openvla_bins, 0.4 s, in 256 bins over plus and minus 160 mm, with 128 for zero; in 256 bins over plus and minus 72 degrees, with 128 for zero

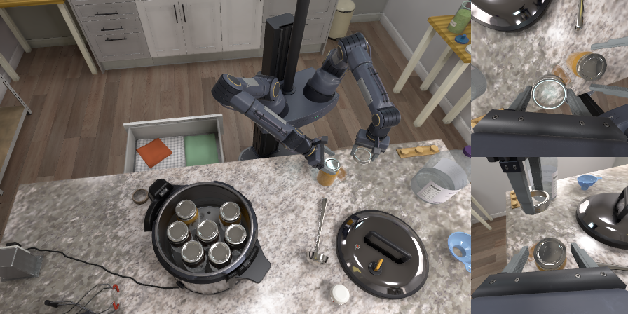R 401 25 1232, 80 43 41, -15 82 -56, 85. L 516 -8 1198, 1 56 83, -93 -30 21, 70. Base. Camera 1168, -1 -57 -82

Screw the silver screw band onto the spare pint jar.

130 144 151 125 141 119 246 103 130 128 128 127 126 139 128 128 128
